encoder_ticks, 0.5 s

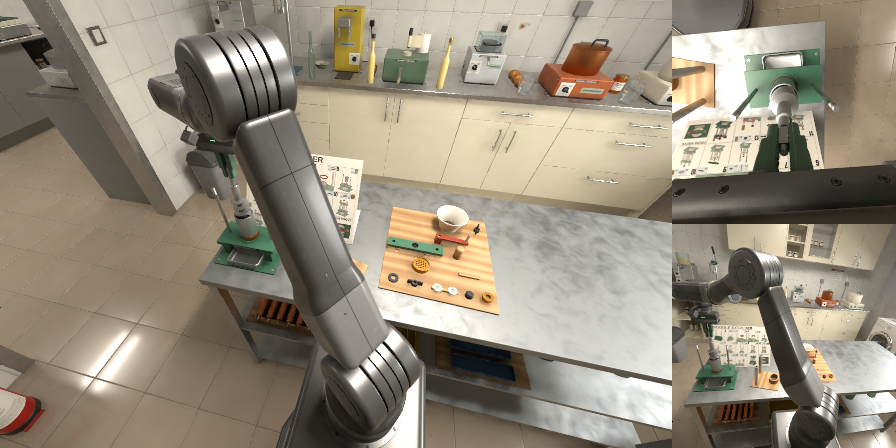R joints -55 41 57 0 82 -126, 456 448 332, 0 0 -100, -1 100 0, 9. Torso joints 538. Base. Head 13 45. Camera -89 21 762, 69 16 -71, 23 -97 0
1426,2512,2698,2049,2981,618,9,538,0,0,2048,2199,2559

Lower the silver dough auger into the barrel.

1424,2520,2717,2049,2954,619,0,538,0,0,2048,2199,2559
